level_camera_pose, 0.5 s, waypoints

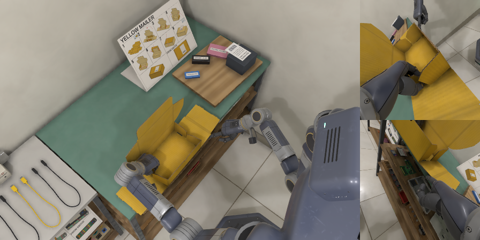R 224 1285 693, 0 100 0, -99 0 13, 0, tips 37 83 86, 27 143 98, 5 40 64, -10 38 58, -17 30 67. L -126 1242 515, -6 100 7, -60 2 -80, 0, tips 16 -46 122, 21 -60 124, 4 -60 125, -12 -59 121, -28 -60 109. Base. Camera 2039, 0 85 53, 100 0 0
R556821423500600500401500513000t500500500i500500500m500500500r500500500l500500500 L469810379494600507440502420000t500500500i500500500m500500500r500500500l500500500 B500500500

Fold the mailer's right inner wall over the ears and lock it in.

R551809427500600500400500491000i499502497l499502494 L468813378493600506439501420000t501492497i500504499m500502499r499501499l501499500
